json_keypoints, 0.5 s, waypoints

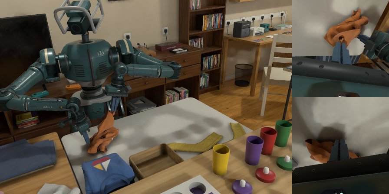R 365 -94 793, -2 15 -99, -98 -19 -1, 3. L 342 62 926, 8 -29 -96, 17 -94 30, 3. Base. Camera 1443 -96 1496, -87 26 -42, 31 95 -6
{"right": {"points": [368.3, -111.4, 911.8, 376.8, -91.5, 793.2, 353.9, -96.0, 793.1]}, "left": {"points": [332.5, 95.9, 1040.4, 343.8, 51.0, 929.1, 340.0, 72.2, 922.5]}, "base": [0.0, 0.0, 0.000]}

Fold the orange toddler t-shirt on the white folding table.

{"right": {"points": [364.9, -113.6, 961.5, 377.3, -90.6, 843.7, 353.5, -96.9, 842.6]}, "left": {"points": [327.9, 113.3, 1060.6, 345.5, 70.2, 949.3, 341.4, 94.1, 942.3]}}
